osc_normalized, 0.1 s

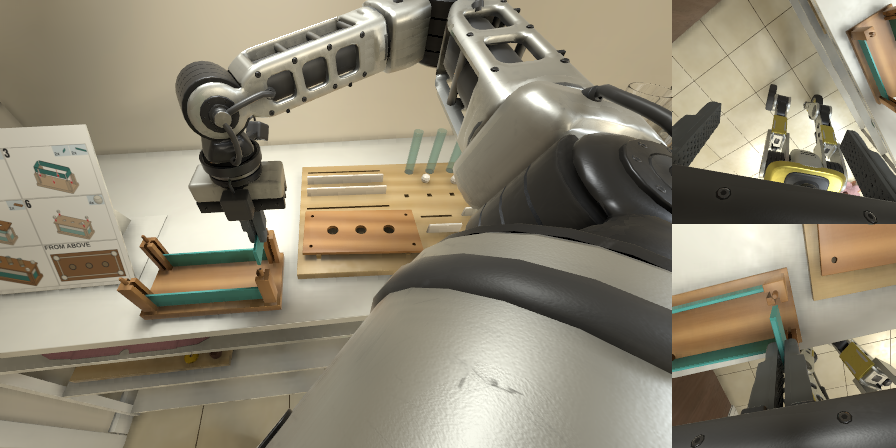R 364 -183 1007, 0 0 -100, -70 -71 0, 4. L 365 171 1254, 0 0 -100, 0 -100 0, 110. Base. Head -49 48. Camera 92 -59 1333, 44 -51 -74, -76 -65 0

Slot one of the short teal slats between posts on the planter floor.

[0.003, -0.002, -0.010, 0.015, 0.014, 0.000, 1.00, 0.000, 0.000, 0.000, 0.000, 0.000, 0.000, -1.00, 0.000, 0.000, 0.000, 0.000, 0.000]
